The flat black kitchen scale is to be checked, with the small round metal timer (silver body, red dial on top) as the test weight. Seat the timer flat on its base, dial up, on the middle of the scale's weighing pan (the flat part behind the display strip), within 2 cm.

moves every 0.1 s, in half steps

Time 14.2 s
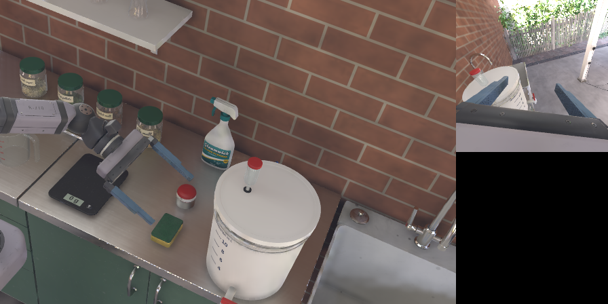C543 R507741459582538457445532423128e384698452

R500500500500500500472
R500510511499496503500
R499526530499490509500
R501542551498482516500
R500554566495476519500
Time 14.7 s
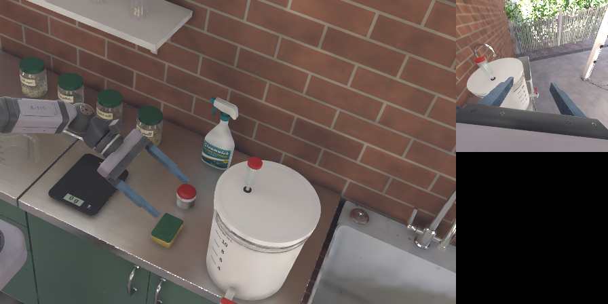C543 R507748467582544464450527418100e385698453

R501560573495474521500
R501562575495472521500
R501562575495472521500
R499562574495472521500
R501562573495472521500
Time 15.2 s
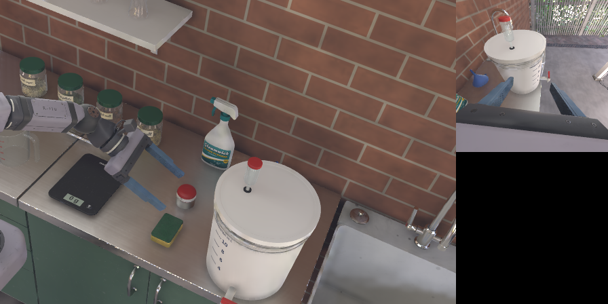C543 R507764487579558482468514406100e391698457

R501562573495472521500
R503564574497470520500
R503566574497470520500
R503564572497470519500
R501566575497470519500
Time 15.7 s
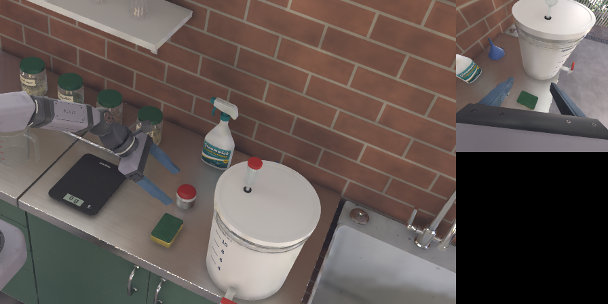C543 R507782507570572499493506400100e401699464

R503568574496470517500
R504572576496470517500
R506572575495470515500
R508574574494468513500
R511576571496470512500
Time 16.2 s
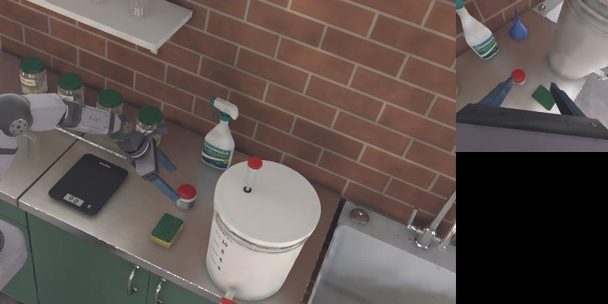C543 R508801527557581513520502402100e415705475

R516578567495472510500
R519568553495476509500
R515550533496482506500
R510530515499490503500
hold
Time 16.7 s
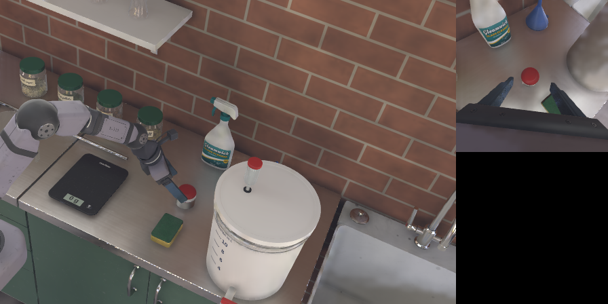C543 R512815537549585519535500406100e426714484

R501500502500498500500
R500500500
hold
hold
R508518503500498500500
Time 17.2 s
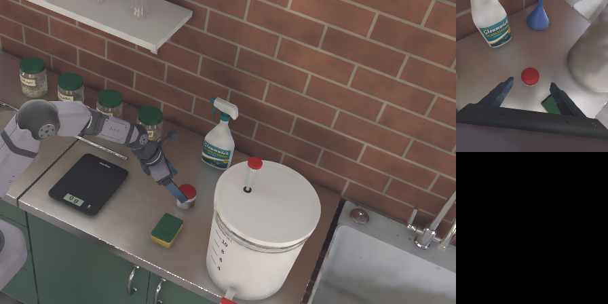C543 R512815537549585519536500407100e426714484

R520546512500496500500
R528564517500494500500
R531568518500494500500
R525554514502496499500
R517538510502496499500
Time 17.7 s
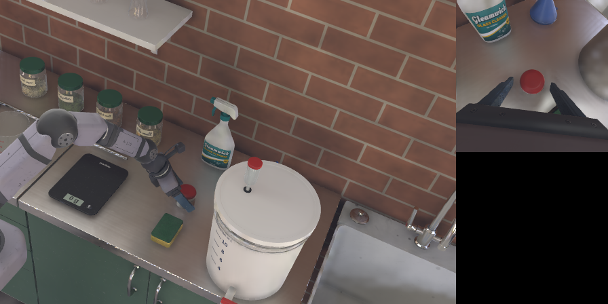C543 R519831541548585521540500409100e435724489

R510522505
hold
R500500500
hold
R501500502500500500460
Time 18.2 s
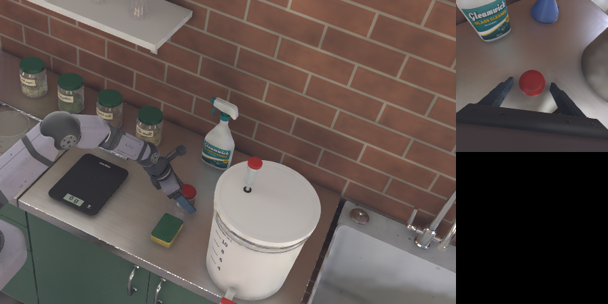C543 R520833542548585522541500409099e437726490

R501500502500500500460
R500500500500500500460
R499500498500500500460
R499500498500500500490
R492488501500498500490
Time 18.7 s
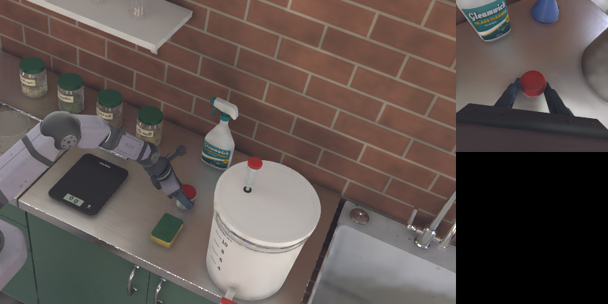C543 R520833542548585522541500409061e437726490

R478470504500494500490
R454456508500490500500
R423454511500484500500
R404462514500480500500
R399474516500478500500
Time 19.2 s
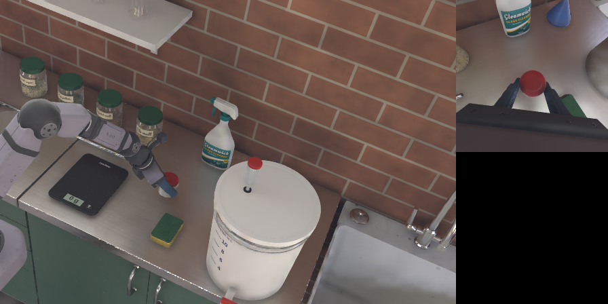C543 R502823544545585528553500415061e427715486

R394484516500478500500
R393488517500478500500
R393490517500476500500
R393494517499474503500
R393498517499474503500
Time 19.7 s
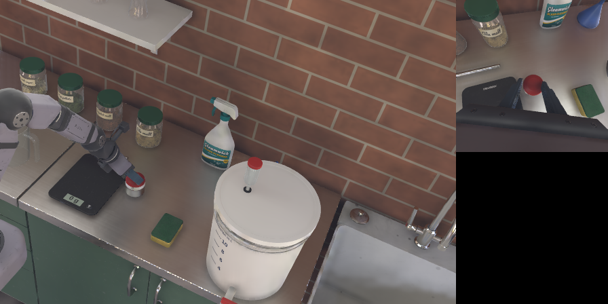C543 R474820548538585537570500429051e413706481

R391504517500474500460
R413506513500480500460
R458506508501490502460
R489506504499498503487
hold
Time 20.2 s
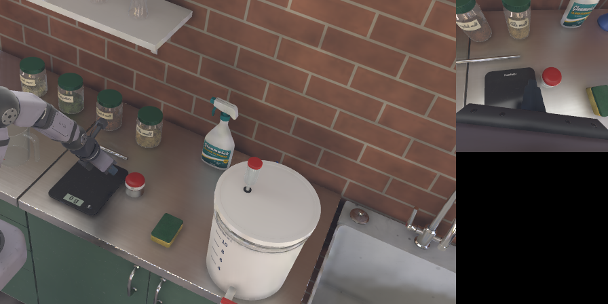C543 R460820550533585541578500437000e406703478

hold
hold
hold
R507486497501510502540
R516474492499522503540
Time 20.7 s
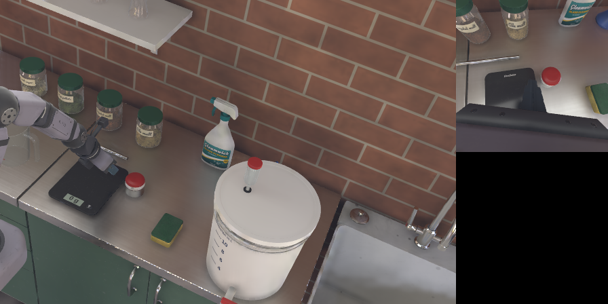C543 R461818550534585539575501434015e406703478

R529480491499530503540
R538498494499534503540
R541514495498534501540
R535518497498534501531
R529520497500536500500
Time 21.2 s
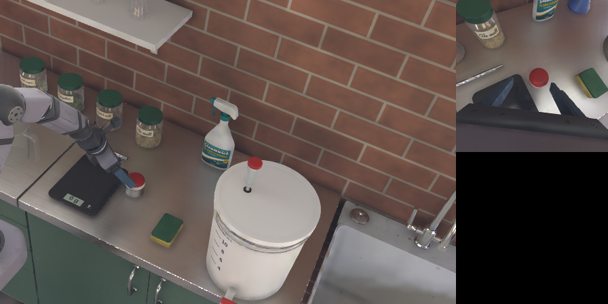C543 R469819548542587528554501416100e408705482

R525522499499536498500
R525526499499534498500
R523528499499534498500
R521532498501536497500
R519534499501534497500
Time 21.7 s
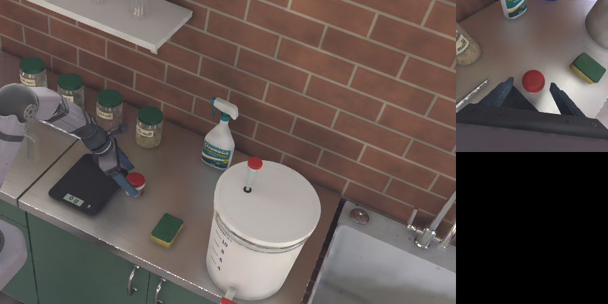C543 R476828548550586510521500402099e412712492

R516532498501530497500
R513528499501524497500
R508522499501518497500
R504516500500512500500
R502508499500506500500
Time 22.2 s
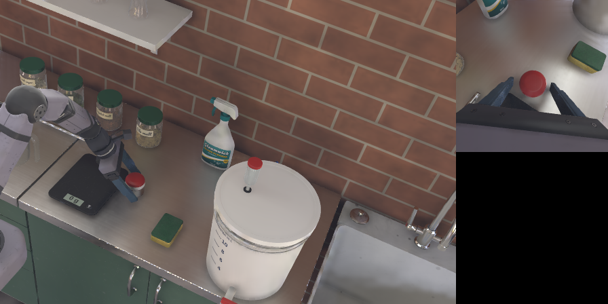C543 R479834548552585501503500400099e415718500

hold
R500500500
hold
R500500500500500500460
R500500500500500500460
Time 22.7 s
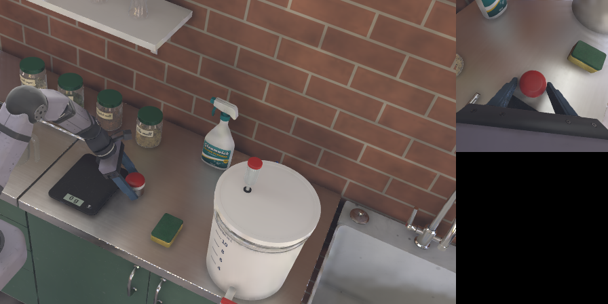C543 R479834547552585501502500400064e415718500

R500500500500500500460
R500500500500500500490
R500496500500498500490
R496476501500492500490
R488452503500486500500
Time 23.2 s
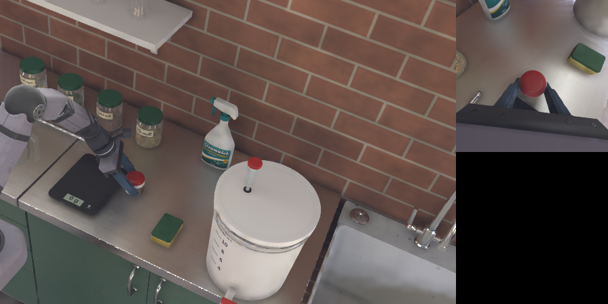C543 R478831548552585503507500400061e415717499

R463432504500478500500
R436428508500474500500
R415444512500472500500
R402468513500470500500
R397496512500470500500
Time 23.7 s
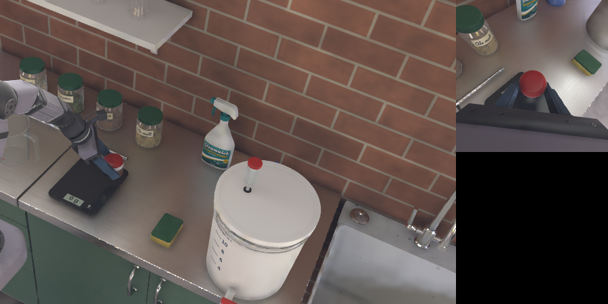C543 R458817550550585517532500405061e403706486

R402518513500472500500
R429534511498478501500
R460540507499486503500
R484528502
R496510500500498500500
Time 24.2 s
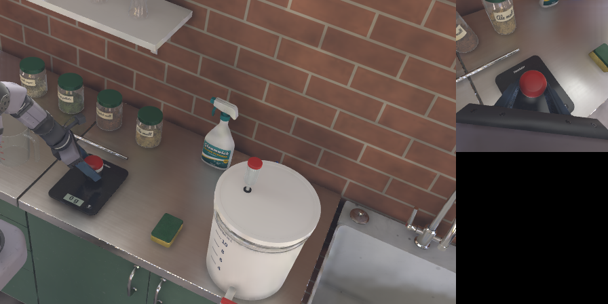C543 R445824552547585523545500411061e399705487

hold
hold
R500512500
R499526498
R499526498
